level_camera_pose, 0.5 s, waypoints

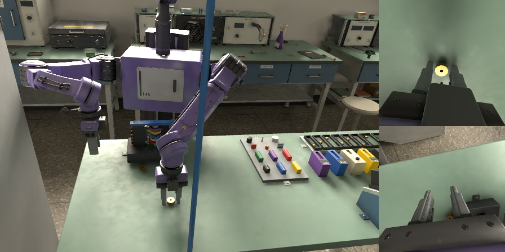R -297 586 824, 0 100 0, -15 0 99, 35. L -24 681 686, 0 100 0, -99 0 -17, 36. Base. Camera 698, 3 51 86, 100 -5 0
R426646456500600500485500599035 L494670421500600500401500483036 B500500500

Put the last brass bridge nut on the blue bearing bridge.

R432646457 L494669422500600500401500484000 B500500499
